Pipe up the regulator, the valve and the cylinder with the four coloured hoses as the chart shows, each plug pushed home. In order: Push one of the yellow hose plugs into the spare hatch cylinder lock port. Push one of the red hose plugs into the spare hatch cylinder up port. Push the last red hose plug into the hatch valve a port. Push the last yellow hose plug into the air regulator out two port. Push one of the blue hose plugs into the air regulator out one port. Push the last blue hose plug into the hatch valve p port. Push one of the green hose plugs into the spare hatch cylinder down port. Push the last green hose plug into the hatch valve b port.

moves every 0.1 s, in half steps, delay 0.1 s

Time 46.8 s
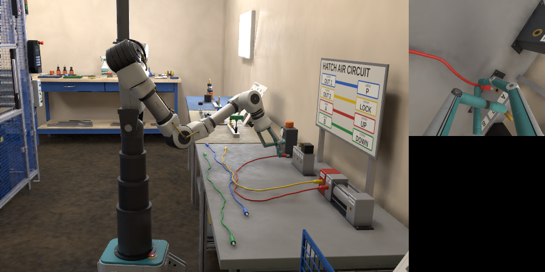C513 R587619680548588504588452507035t500553654i508505700m492506700e475589643

hold
hold
R499496503499500498500
hold
hold
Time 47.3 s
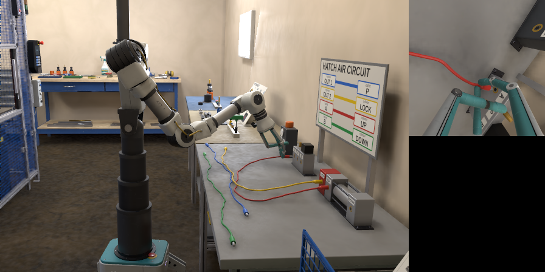C513 R588620681548588504587452507035t500553654i508505700m492506700e476588643

R501498504
R506496504
R509496503
R509496503
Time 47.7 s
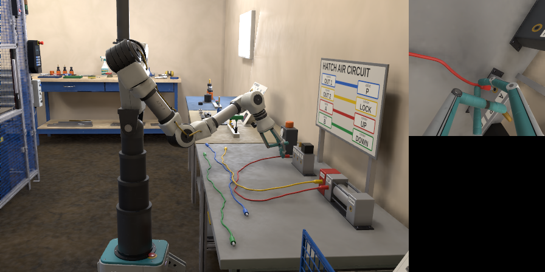C513 R589619681548588504587452507035t500553654i508505700m492506700e477588643

R509498503
R511498503
R511498503501500496500
R511498503501500491500
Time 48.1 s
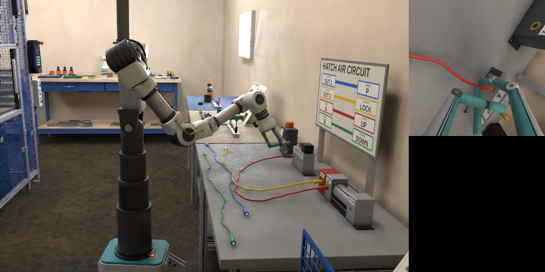C513 R591619681548588504587452507035t500553654i508505700m492506700e478587643

R511498503501500483500
R516498503501500479500
R520498504501500479500
R527494504501500485500
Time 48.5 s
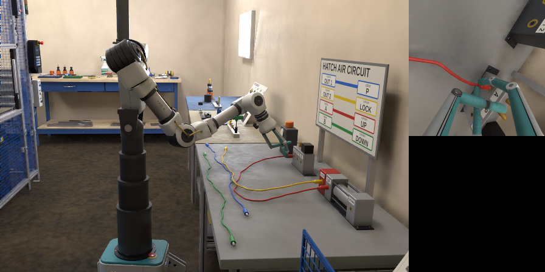C513 R593620681555583504583445506034t500553654i508504700m492504700e475589641

R535490505501500489500
R542488505
R537488505
R524490503
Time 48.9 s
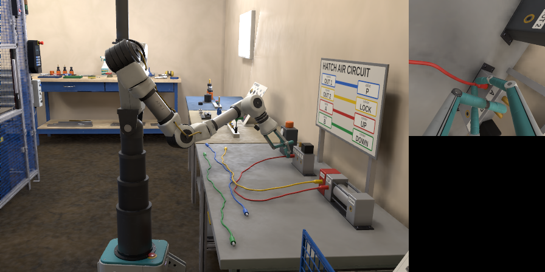C513 R597619682559581504581441506035t500553654i507494697m491495698e477588642

R504496501
R487502500
R479504499
R474506498
